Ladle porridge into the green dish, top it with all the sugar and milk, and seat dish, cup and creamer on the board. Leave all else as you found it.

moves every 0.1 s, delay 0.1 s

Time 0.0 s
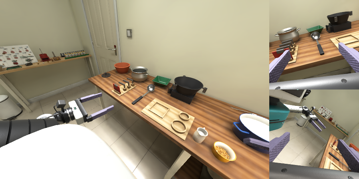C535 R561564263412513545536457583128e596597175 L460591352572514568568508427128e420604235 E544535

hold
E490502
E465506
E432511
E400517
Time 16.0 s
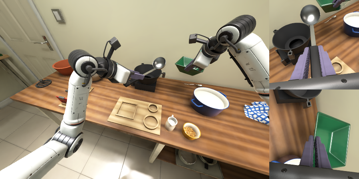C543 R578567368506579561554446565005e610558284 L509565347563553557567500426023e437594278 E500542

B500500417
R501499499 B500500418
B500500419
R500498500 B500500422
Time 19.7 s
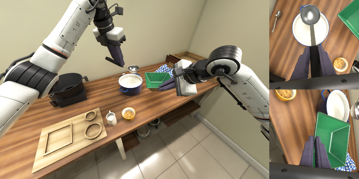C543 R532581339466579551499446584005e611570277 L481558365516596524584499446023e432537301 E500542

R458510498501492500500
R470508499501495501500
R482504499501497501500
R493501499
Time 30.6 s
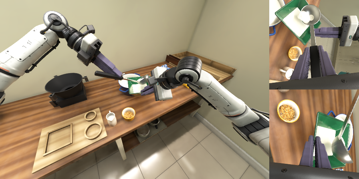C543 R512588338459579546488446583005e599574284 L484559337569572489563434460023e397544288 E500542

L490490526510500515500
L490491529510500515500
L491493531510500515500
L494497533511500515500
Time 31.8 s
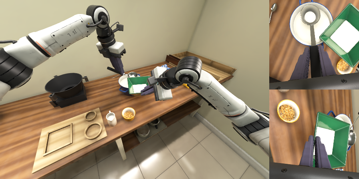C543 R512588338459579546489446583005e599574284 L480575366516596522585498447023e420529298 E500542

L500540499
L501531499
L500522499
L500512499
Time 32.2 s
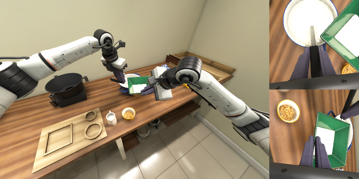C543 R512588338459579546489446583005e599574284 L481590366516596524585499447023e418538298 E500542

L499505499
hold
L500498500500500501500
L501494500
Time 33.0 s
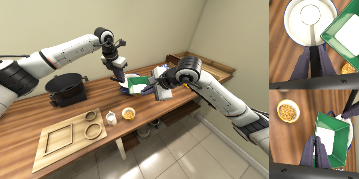C543 R512588338459579546489446583005e599574284 L481586366514596522585500447023e419537298 E500542

L500459499
L500458497
L501459494
L501461490
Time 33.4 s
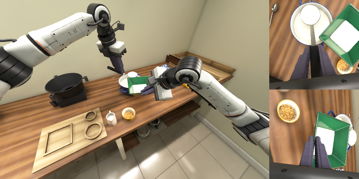C543 R512588338459579546489446583005e599574284 L481569365515596523585499447023e421528298 E500542

L502464485
L504471478
L506478473
L508487467
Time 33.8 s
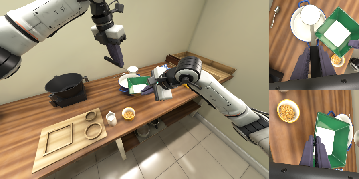C543 R512588338459579546489446583005e599574284 L482555357515596523585500447023e421521297 E500542

L511493462
L515497461
L518499461
L519501463
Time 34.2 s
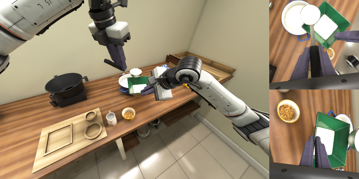C543 R512588338459579546489446583005e599574284 L487552342515596524585500447023e417519295 E500542

L518501467499500497500e500496499
L512501476497501494500
L505502486495501491500
L498503496492500488500
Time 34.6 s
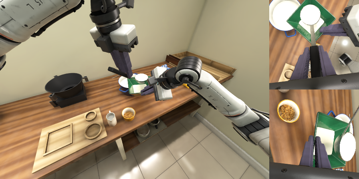C543 R512588338459579546489446583005e599574284 L494553329520596521584494447023e415519295 E500542

L492504503491500486500
L489505506491500485500
L489506507491499484500
L490506506491499485500
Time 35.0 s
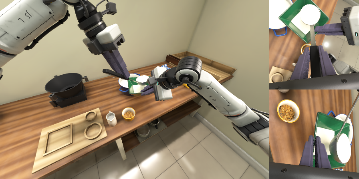C543 R512588338459579546489446583005e599574284 L491556330540591507580469449023e407528293 E500542

L491506506491500485500
L491507506491500485500
L491507506490500485500
L491507505490500484500
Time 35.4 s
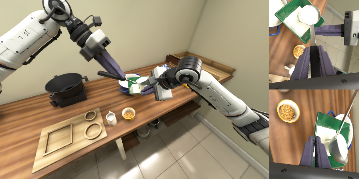C543 R512588338459579546489446583005e599574284 L486559333560580495570444456023e399538289 E500542

L492508505491500484500
L492509505491499485500
L493509504490500485500
L493510504490500484500
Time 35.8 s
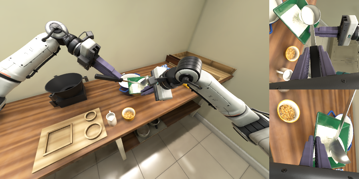C543 R512588338459579546489446583005e599574284 L483562335577562484554423466023e396548286 E500542

L494510503490500484500
L494511503490500485500
L496511502491500485500
L496511502491500485500
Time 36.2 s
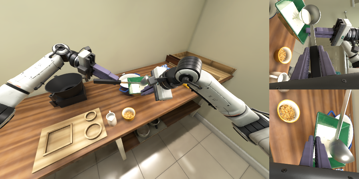C543 R512588338459579546488446583005e599574284 L480567337589538476534408478023e396558284 E500542

L497511502490500485500
L498511501491500486500
L498509501493500488500
L499506500495500491500
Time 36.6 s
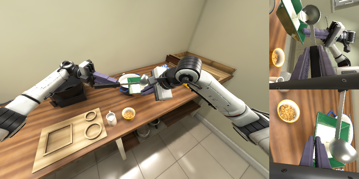C543 R512588338459579546488446583005e599574284 L479572338595515473513401492023e399567283 E500542

L500504500496500495500
L500502500498500498500
L500500500500500499500
hold
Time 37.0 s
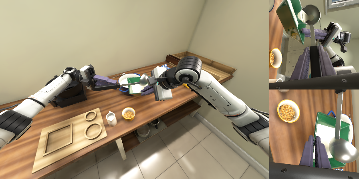C543 R512588338459579546488446583005e599574284 L479574338596507472506400496023e401571283 E500542

hold
hold
hold
hold
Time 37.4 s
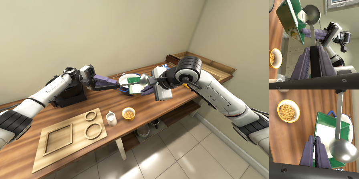C543 R512588338459579546488446583005e599574284 L479574338596507472506400496023e401571283 E500542

hold
hold
hold
hold
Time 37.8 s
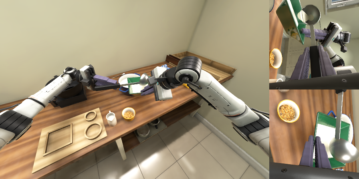C543 R512588338459579546488446583005e599574284 L479574338596507472506400496023e401571283 E500542

hold
hold
hold
hold
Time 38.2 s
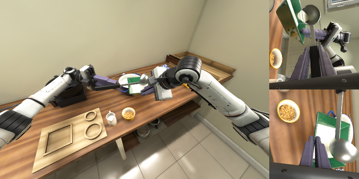C543 R512588338459579546488446583005e599574284 L479574338596507472506400496023e401571283 E500542

hold
L500498499501500501500
L500496499502500503500
L501492498505500507500
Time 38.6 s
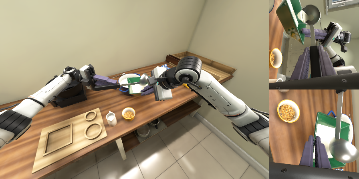C543 R512588338459579546488446583005e599574284 L478573338596508472507400495023e401571283 E500542

L503490498507500510500
L503488498508500513500
L503487497509500515500
L504486497510500515500
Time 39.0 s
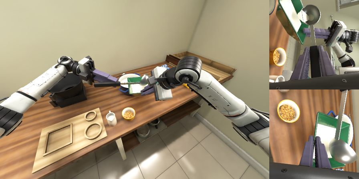C543 R512588338459579546488446583005e599574284 L480569337593527474524404485023e398565283 E500542

L505486496510500515500
L506487496510500515500
L506487496510500515500
L506488496510501514500
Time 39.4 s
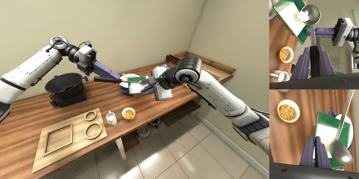C543 R512588338459579546488446583005e599574284 L482564336583552480546416471023e395555285 E500542

L506488498510501514500
L503489503509500515500
L499489510509500515500
L494489518510500515500
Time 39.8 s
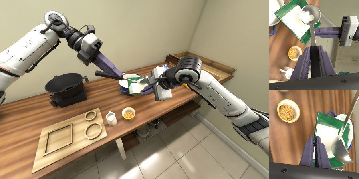C543 R512588338459579546488446583005e599574284 L484559337568572489563434460023e398544288 E500542

L490489525511500515500
L490491529511500515500
L491494532510500515500
L493497533510500515500
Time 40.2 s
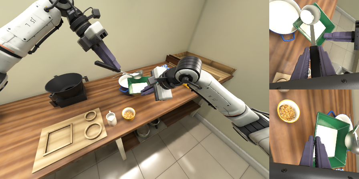C543 R512588338459579546488446583005e599574284 L480555348550587500576457452023e406532293 E500542

L496501533510500515500
L500510530511500515500
L503520525511500515500
L505530518509500512500
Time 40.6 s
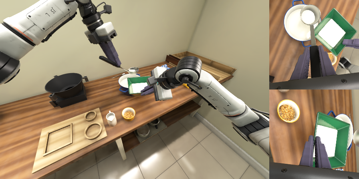C543 R512588338459579546488446583005e599574284 L478558361528595514583483447023e417524296 E500542

L506538511507500509500
L504543506504500506500
L502544502502500503500
L501543500501500501500
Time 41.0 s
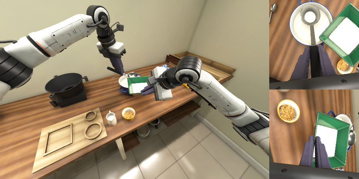C543 R512588338459579546488446583005e599574284 L480575366516596522584499446023e420529298 E500542

L500540499
L500531499
L500522499
L500513499
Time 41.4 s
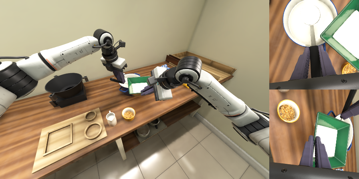C543 R512588338459579546488446583005e599574284 L481590366516596523584499446023e418537298 E500542

L500506499499500501500
hold
L500498500
L500493500
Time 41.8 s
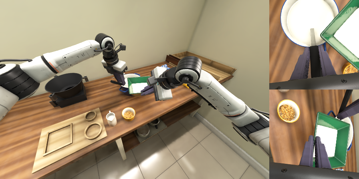C543 R512588338459579546488446583005e599574284 L481593366515596523584500446023e418539298 E500542

L500487500
L500478500
L500470499
L500462499
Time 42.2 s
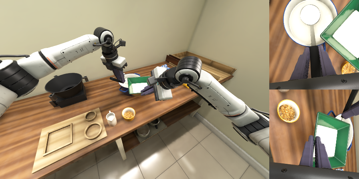C543 R512588338459579546488446583005e599574284 L480586366515596522584499446023e419537298 E500542

L501459499
L501458498
L500459495
L501461489
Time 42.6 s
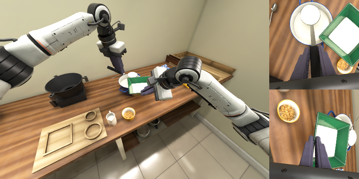C543 R512588338459579546488446583005e599574284 L480569365515597522584499446023e421528298 E500542

L502463485502499500500
L504470479
L506478473
L509487467
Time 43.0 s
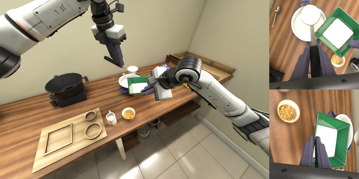C543 R512588338459579546488446583005e599574284 L482555358514596524585501447023e421521297 E500542

L512493462
L515498460
L517500461499501499500
L518500463
